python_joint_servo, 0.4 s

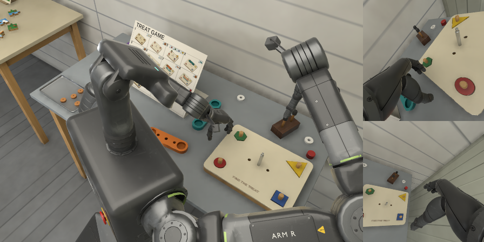R joints 115 34 -73 102 -99 101 -114, 456 -113 458, 0 0 -100, 100 0 0, 96, tips 15 -12 123, 21 106 124, 4 106 125, -13 107 122, -28 104 102. L joints 62 48 -82 126 31 -80 78, 414 137 95, 0 -3 -100, -100 5 0, 67, tips 15 -6 125, 24 -87 126, 6 -88 126, -10 -40 66, -21 -39 60. Torso joints 326. Base. Camera -97 -394 1010, 35 55 -76, 85 -53 1
right.servo_j([2.005, 0.597, -1.281, 1.787, -1.726, 1.761, -1.992])
right.gripper.move(0.096)
right.move_thumb(0.015, -0.012, 0.123)
right.move_index(0.021, 0.106, 0.124)
right.move_middle(0.004, 0.106, 0.125)
right.move_ring(-0.013, 0.107, 0.122)
right.move_little(-0.028, 0.104, 0.102)
left.servo_j([1.088, 0.833, -1.431, 2.202, 0.537, -1.388, 1.359])
left.gripper.move(0.067)
left.move_thumb(0.015, -0.006, 0.125)
left.move_index(0.024, -0.087, 0.126)
left.move_middle(0.006, -0.088, 0.126)
left.move_ring(-0.010, -0.040, 0.066)
left.move_little(-0.021, -0.039, 0.060)
torso.move(0.326)
base.move(0.000, 0.000, 0.000)

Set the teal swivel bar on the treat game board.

left.servo_j([1.076, 0.778, -1.396, 2.140, 0.525, -1.599, 1.580])
left.move_middle(0.007, -0.088, 0.126)
